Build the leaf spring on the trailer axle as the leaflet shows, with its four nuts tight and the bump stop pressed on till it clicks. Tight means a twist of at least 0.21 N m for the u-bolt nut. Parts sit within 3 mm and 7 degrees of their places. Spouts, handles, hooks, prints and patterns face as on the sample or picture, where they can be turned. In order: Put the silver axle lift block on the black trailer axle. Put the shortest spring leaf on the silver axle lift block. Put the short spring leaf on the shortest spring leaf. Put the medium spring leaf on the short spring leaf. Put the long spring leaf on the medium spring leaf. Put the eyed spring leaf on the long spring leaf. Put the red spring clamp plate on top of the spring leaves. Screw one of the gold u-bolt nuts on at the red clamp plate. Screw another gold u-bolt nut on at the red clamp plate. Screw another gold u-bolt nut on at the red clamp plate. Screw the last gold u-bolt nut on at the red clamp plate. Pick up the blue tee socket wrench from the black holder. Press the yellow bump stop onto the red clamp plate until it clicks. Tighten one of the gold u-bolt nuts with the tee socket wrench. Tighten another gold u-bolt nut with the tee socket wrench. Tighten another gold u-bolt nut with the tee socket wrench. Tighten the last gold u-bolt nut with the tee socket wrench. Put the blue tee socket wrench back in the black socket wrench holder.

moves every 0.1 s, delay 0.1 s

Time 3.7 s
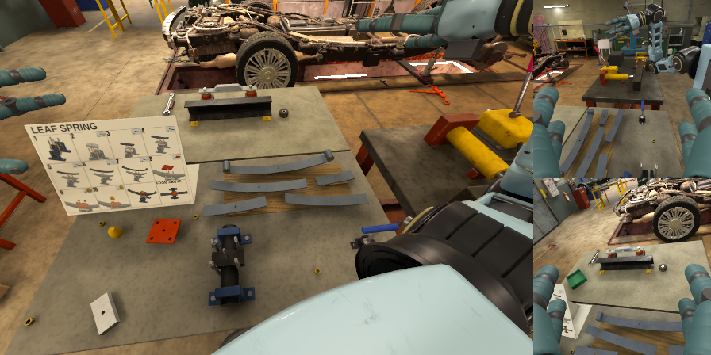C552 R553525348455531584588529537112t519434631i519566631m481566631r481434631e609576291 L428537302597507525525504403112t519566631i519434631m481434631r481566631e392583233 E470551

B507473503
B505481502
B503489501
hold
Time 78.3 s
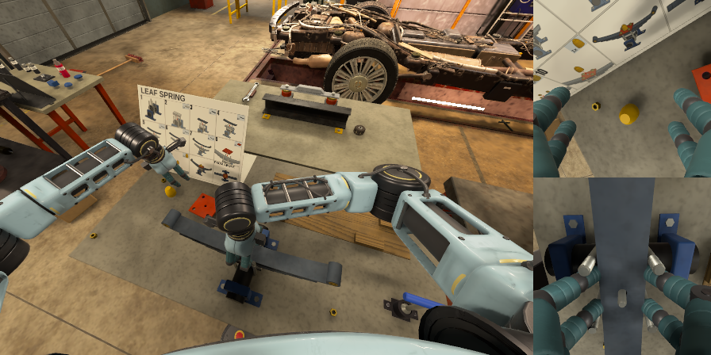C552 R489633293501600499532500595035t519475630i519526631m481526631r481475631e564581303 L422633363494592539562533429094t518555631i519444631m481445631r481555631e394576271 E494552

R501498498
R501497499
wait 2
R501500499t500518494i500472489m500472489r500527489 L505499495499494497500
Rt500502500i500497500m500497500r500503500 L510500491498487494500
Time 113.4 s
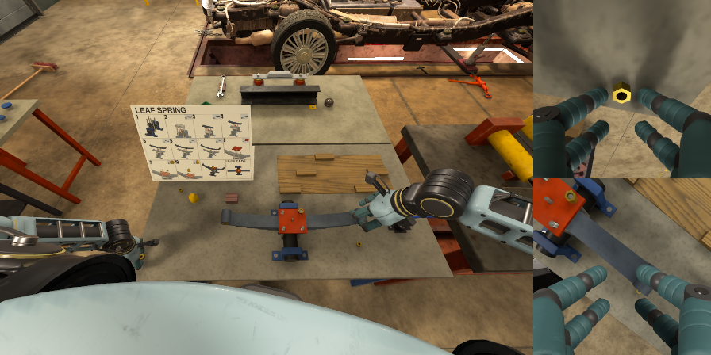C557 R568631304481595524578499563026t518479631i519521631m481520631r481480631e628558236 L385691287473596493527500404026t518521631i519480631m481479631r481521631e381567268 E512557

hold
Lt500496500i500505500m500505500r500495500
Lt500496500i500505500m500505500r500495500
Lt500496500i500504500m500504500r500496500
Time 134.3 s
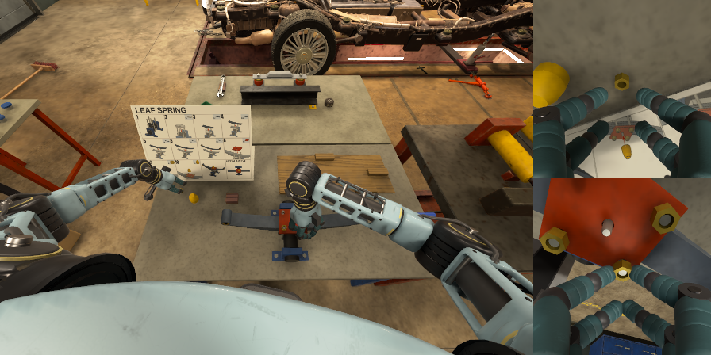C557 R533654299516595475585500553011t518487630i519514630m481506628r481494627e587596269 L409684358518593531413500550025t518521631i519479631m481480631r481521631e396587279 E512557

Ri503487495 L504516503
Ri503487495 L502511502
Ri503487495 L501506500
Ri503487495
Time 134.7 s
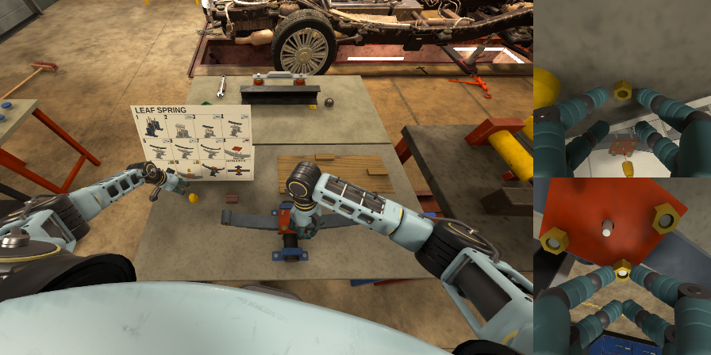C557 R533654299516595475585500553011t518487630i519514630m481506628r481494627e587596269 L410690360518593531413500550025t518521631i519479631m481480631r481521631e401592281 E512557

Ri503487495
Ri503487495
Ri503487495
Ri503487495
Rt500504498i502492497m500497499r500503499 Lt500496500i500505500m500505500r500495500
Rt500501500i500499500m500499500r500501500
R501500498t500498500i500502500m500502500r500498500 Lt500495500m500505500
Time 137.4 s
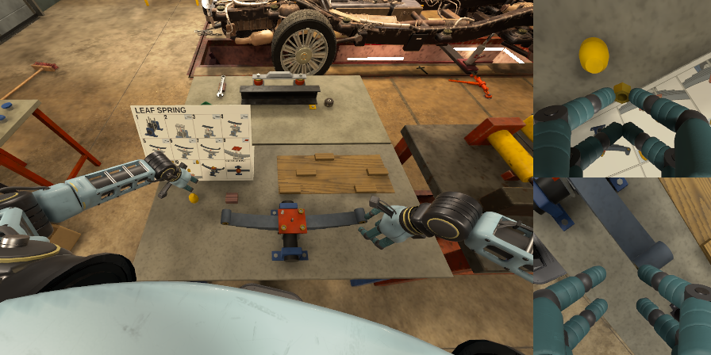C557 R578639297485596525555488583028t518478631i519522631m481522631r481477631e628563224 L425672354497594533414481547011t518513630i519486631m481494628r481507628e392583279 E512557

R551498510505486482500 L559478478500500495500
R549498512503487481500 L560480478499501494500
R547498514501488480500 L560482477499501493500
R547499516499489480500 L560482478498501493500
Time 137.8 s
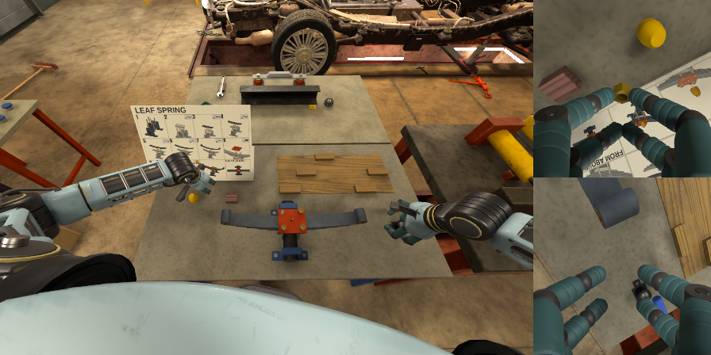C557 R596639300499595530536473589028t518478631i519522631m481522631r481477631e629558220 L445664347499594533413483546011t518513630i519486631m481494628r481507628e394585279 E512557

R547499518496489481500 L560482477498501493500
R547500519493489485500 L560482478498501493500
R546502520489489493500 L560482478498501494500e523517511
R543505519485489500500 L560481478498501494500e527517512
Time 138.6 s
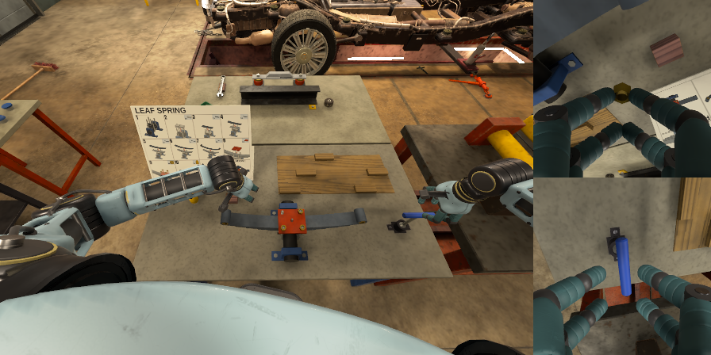C557 R627642312509599511506489599028t518478631i519522631m481522631r481477631e626567232 L486652333514595529412498548011t518513630i519486631m481494628r481507628e409597285 E512557

R513525506493494506500 L559485477501500497500
R505520502 L557488477502500498500
R501511500 L552493479503500499500
L542499483503500500500
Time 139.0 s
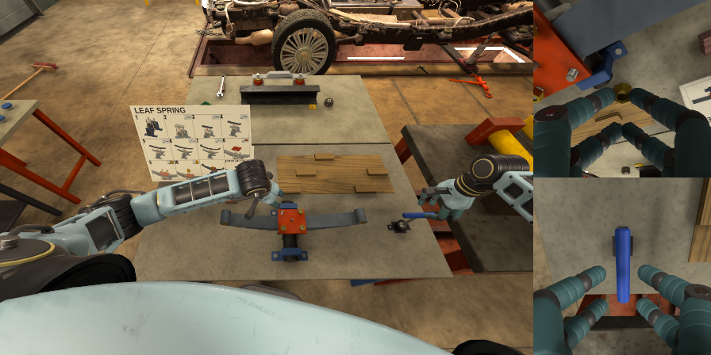C557 R633650314500600500499500600028t518478631i519522631m481522631r481477631e623573241 L506647325518594529412502548011t518514630i519486631m481494628r481507628e423603288 E512557

L526506488
L512508494
L503507498
R498499499
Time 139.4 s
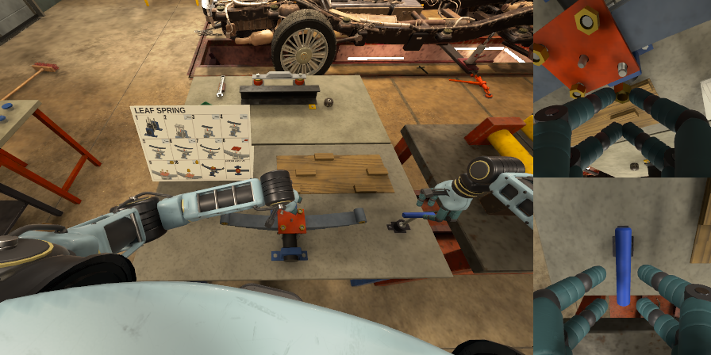C557 R633652315500600500499500600028t518478631i519522631m481522631r481477631e622574242 L517648321517593531412500548011t518514630i519486631m481494628r481507628e433606289 E512557

L499501499
hold
hold
hold
hold
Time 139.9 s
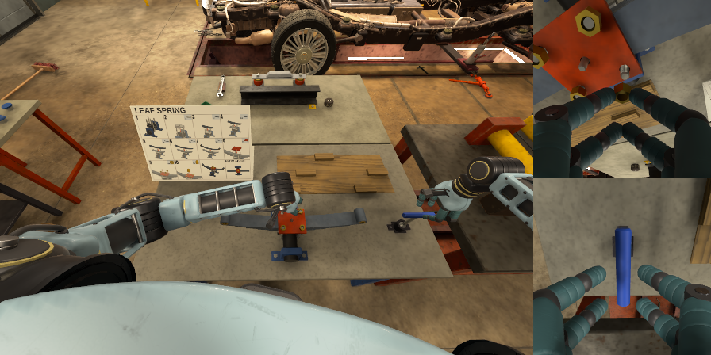C557 R633652315500600500499500600028t518478631i519522631m481522631r481477631e622574242 L518649321518593531412500548011t518514630i519486631m481494628r481507628e433606288 E512557

hold
R497498500 L496500500
hold
hold
R498499499
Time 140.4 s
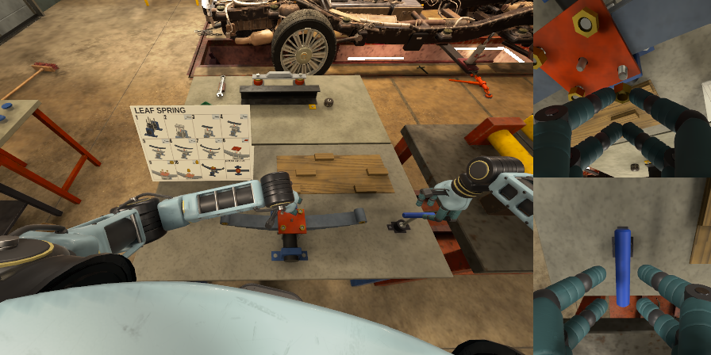C557 R632651315500600500499500600028t518478631i519522631m481522631r481477631e622574242 L517649321518593531412500548011t518514630i519486631m481494628r481507628e433606288 E512557

R498499499
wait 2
L497502496500498500500
L495503493500496499500
L495505493
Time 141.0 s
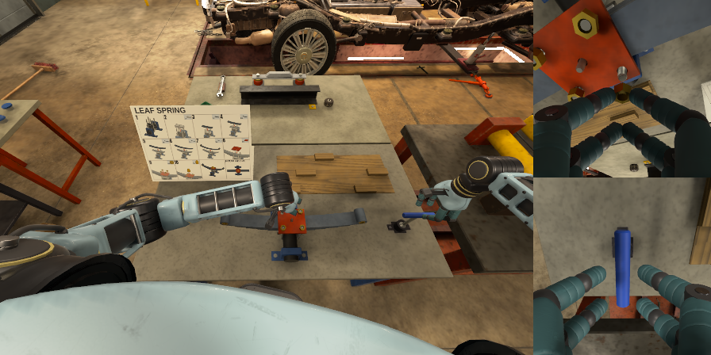C557 R632652315500600500499500600028t518478631i519522631m481522631r481477631e622574242 L517650320517593531412500547011t518514630i519486631m481494628r481507628e433606288 E512557

L497505495
L498506498
L499507499
L499508499
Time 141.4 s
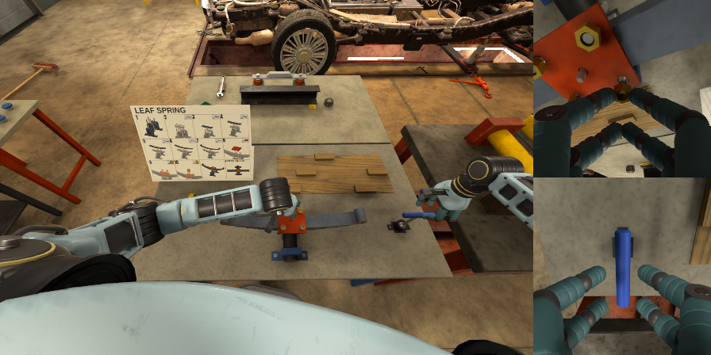C557 R632651315500600500499500600028t518478631i519522631m481522631r481477631e622574242 L516652319517593532411501545011t518514630i519486631m481494628r481507628e432607287 E512557

L499507499500504500500
L500505498500523500500
L502502496500544500500
L502502495500560500500
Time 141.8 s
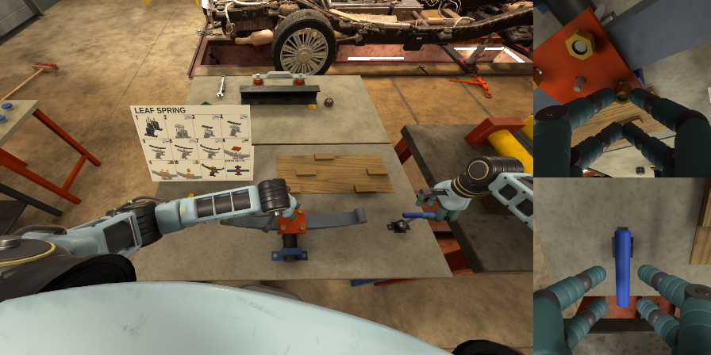C557 R632652315500600500499500600028t518478631i519522631m481522631r481477631e622574242 L517654319521593529418501557011t518514630i519487631m481494628r481507628e431606287 E512557

L502502494500567499500
L501501493500569499500
L500501493500570499500
L498501493499570499500
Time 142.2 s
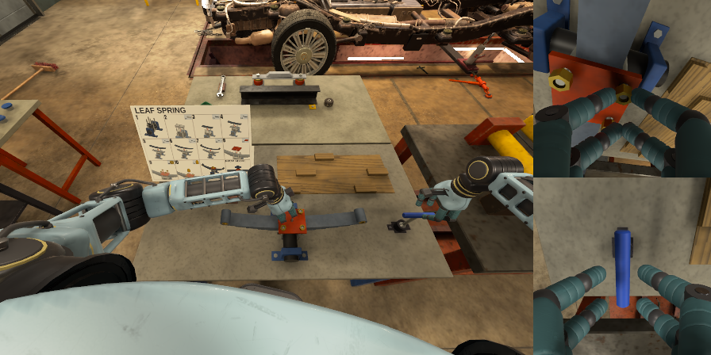C557 R632652315500600500499500600028t518478631i519522631m481522631r481477631e622574242 L518654317535593507480501598011t518515631i519487630m481494628r481507628e425599293 E512557

L497501493499570499500
L496501493499571499500
L495501493499571499500
L494501494499571499500
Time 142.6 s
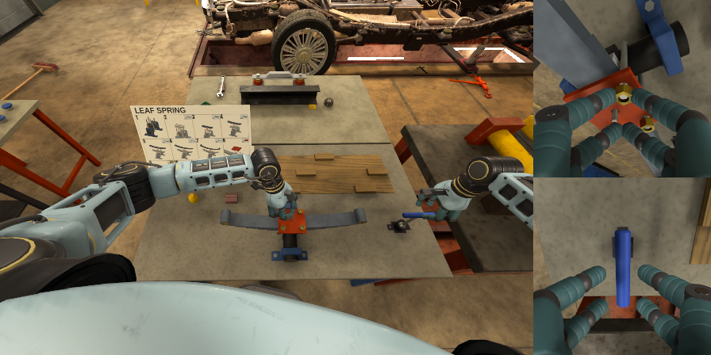C557 R632652315500600500499500600028t518478631i519522631m481522631r481477631e622574242 L518654314528594479557501582011t518515630i519488630m481494628r481507628e429593301 E512557

L493501495499571499500
L493501496499570500500
L492501497500570500500
L492501498500571500500
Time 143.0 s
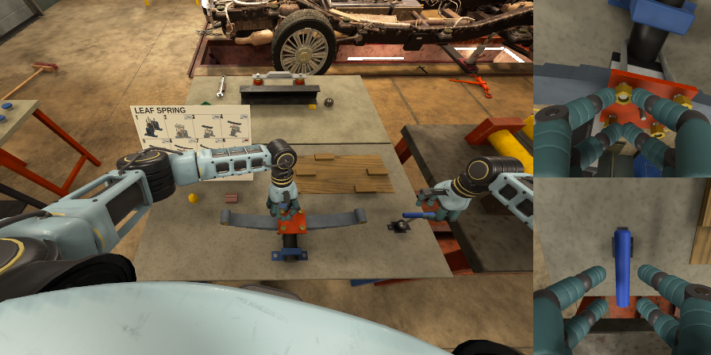C557 R632651315500600500499500600028t518478631i519522631m481522631r481477631e622574242 L515654313504593464599501515011t518515630i519487630m481494628r481507628e440588306 E512557

L492501499499571500500
L492501501499571501500
L493501502499571501500
L494501503500571500500
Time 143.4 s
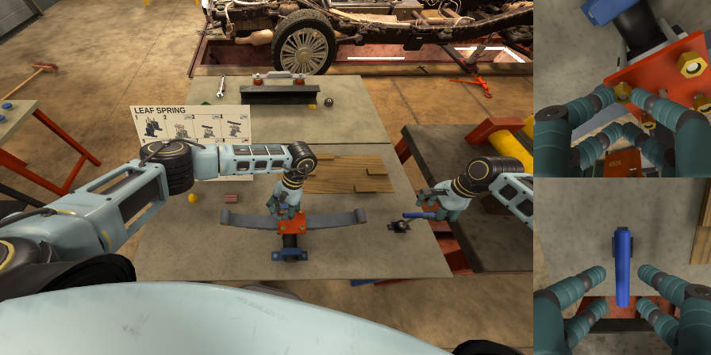C557 R632652315500600500499500600028t518478631i519522631m481522631r481477631e622574242 L512654313477593472579501438011t519514630i519487630m481494628r481507628e452583308 E512557

L495501504500571500500
L496501504500571501500
L497501505500571501500
L498501505500570501500
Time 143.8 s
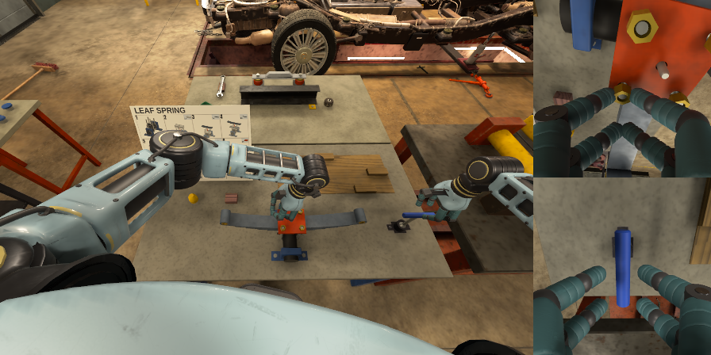C557 R632652315500600500499500600028t518478631i519522631m481522631r481477631e622574242 L511654316464593498509502400011t519514630i519487630m481494628r481507628e458579310 E512557

L499501505500567501500
L499501503500548501500
hold
hold
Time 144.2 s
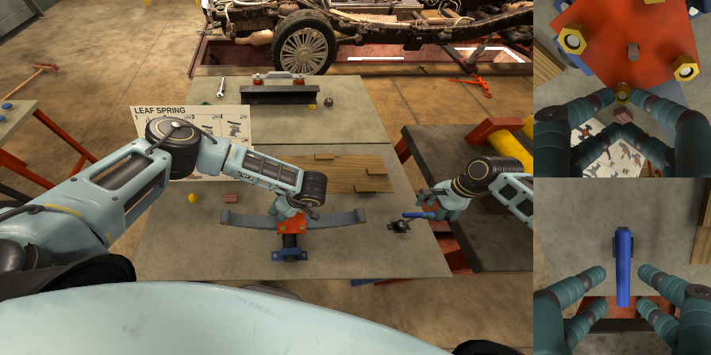C557 R632652315500600500499500600028t518478631i519522631m481522631r481477631e622574242 L512654318471593522444502417011t519514630i519487631m481494628r481507628e457574312 E512557

hold
hold
L497501499500501501500
hold
hold
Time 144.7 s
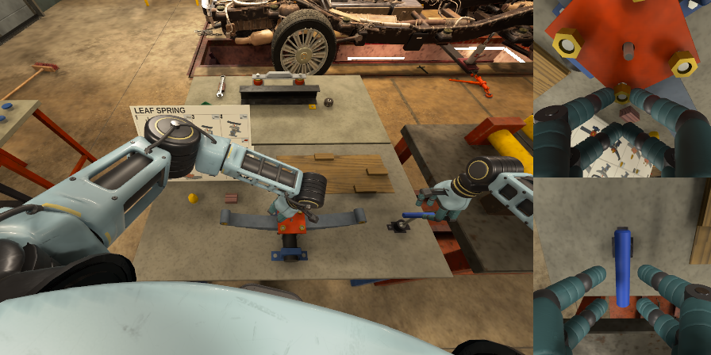C557 R632652315500600500499500600028t518478631i519522631m481522631r481477631e622574242 L512654318472593523440501420011t519514630i519486631m481494628r481507628e457573312 E512557

hold
L498501499500500500500t500497499i500507497m500503499r500498499
L497500499t500499500i500499500m500499500r500499500
Lt500502500i500498500m500498500r500502500
L498498499t500505500i500496500m500496500r500504500
L498491500t500509500i500493500m500489501r500511501
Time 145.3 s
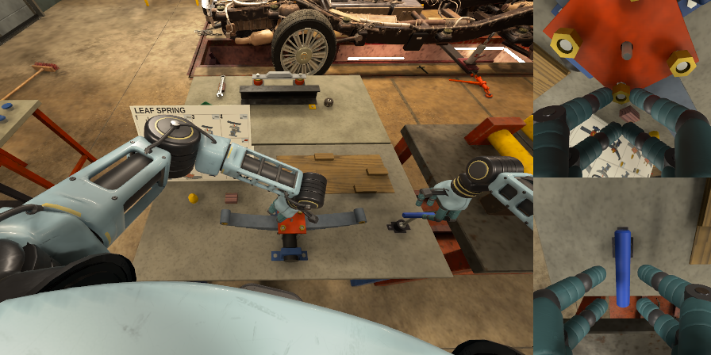C557 R632651315500600500499500600028t518478631i519522631m481522631r481477631e622574242 L512654318472593523440501420014t519514630i519484631m481493628r481507628e457573312 E512557

L497484501500499498500i500492500m500488502r500512502
L489478505500497491500t500504501i500495500m500489502r500511502
L481477509501496484500i500498500e451489507
L475481513502495479500m500496501r500504501
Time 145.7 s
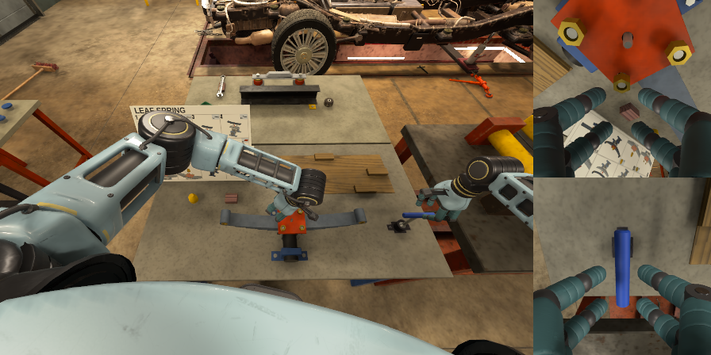C557 R632652315500600500499500600028t518478631i519522631m481522631r481477631e622574242 L510650319474594522441503419030t519522630i519477631m481482630r481519630e453570314 E512557

L472488514502496477500m500497501
L471495515502495477500
L470501516503495477500r500501500
L465507519504492480500
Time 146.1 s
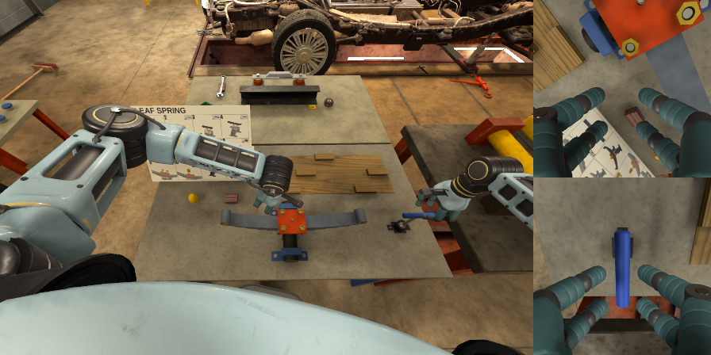C557 R632652315500600500499500600028t518478631i519522631m481522631r481477631e622574242 L503646324497597523448519417030t519523631i519477631m481478631r481522631e432568314 E512557

L457511523504488483500t500501500
L449516527503484489500
L443519529502481494500
L439521528501479498500
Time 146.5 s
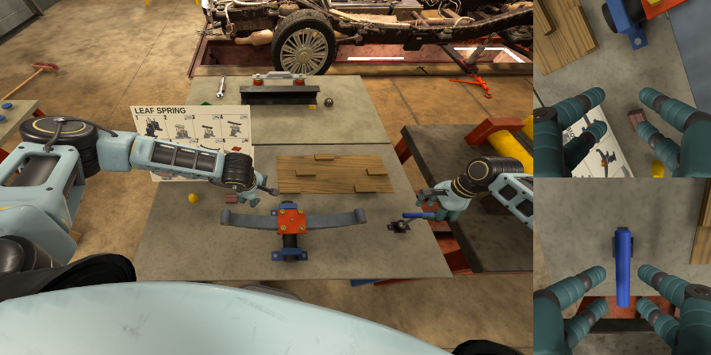C557 R632652315500600500499500600028t518478631i519522631m481522631r481477631e622574242 L491649331514595528464531412031t519523631i519477631m481477631r481523631e412568307 E512557

L437522526500478499500
L435522521500477500500
L434523517500477500500
L433523512500477500500
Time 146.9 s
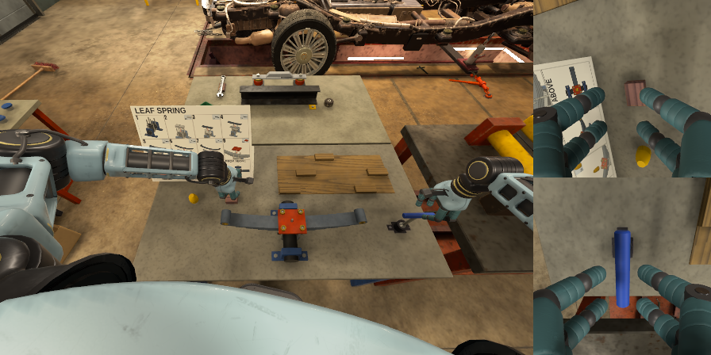C557 R632652315500600500499500600028t518478631i519522631m481522631r481477631e622574242 L470656341509595531488532406031t519523631i519477631m481477631r481523631e402568299 E512557

L433522508499478500500
L436521505496480501500
L441519504491482501500
L449518503485485501500
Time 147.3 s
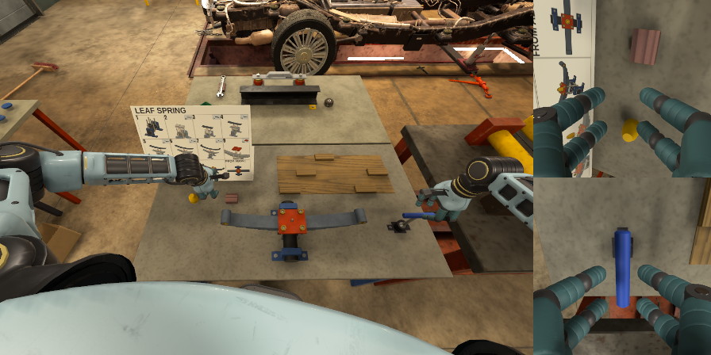C557 R632652315500600500499500600028t518478631i519522631m481522631r481477631e623574242 L448664345501595531512531406031t519523631i519477631m481477631r481523631e395568292 E512557

L456517503481488500500
L460518503480490498500
L463520502482490496500
L473520501488493497500
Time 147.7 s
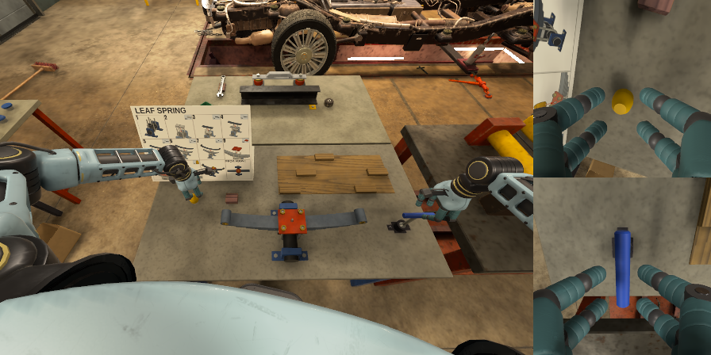C557 R632652315500600500499500600028t518478631i519522631m481522631r481477631e623574242 L431671346497599511527512405031t519523631i519477631m481477631r481523631e395568292 E512557

L483518500493495498500
L492512499
L497506499
hold
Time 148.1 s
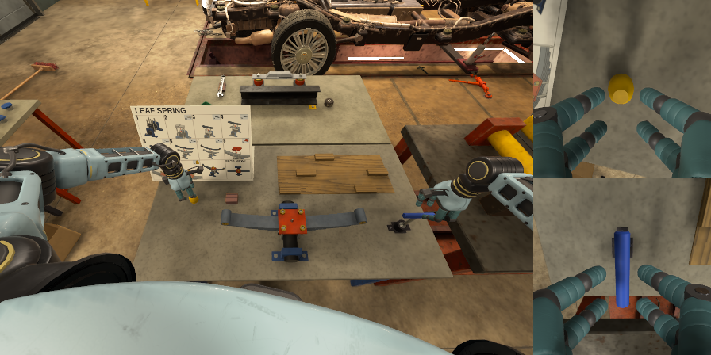C557 R632652315500600500499500600028t518478631i519522631m481522631r481477631e623574242 L424677346500600500534500406031t519523631i519477631m481477631r481523631e398572294 E512557

hold
hold
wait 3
L501499499
hold
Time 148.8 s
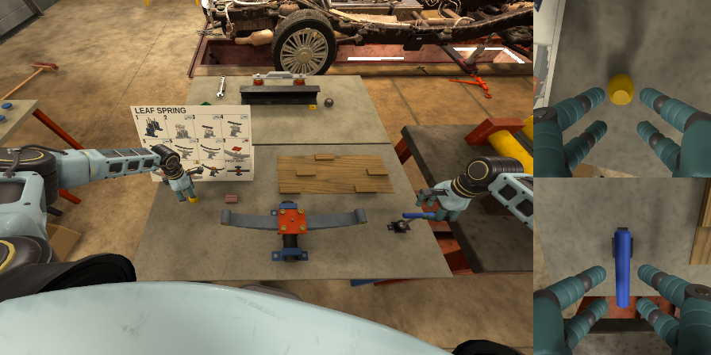C557 R632652315500600500499500600028t518478631i519522631m481522631r481477631e623574242 L424678346500600500534500406031t519523631i519477631m481477631r481523631e398572294 E512557

hold
hold
L500511499
L500522500
L500531500
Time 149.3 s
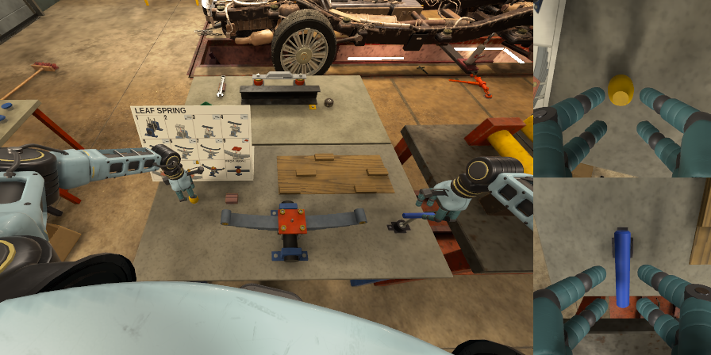C557 R632652315500600500499500600028t518478631i519522631m481522631r481477631e623574242 L424678346500600500534500406031t519523631i519477631m481477631r481523631e399573294 E512557

L500532500
L500527500501500500500
L500519499
hold
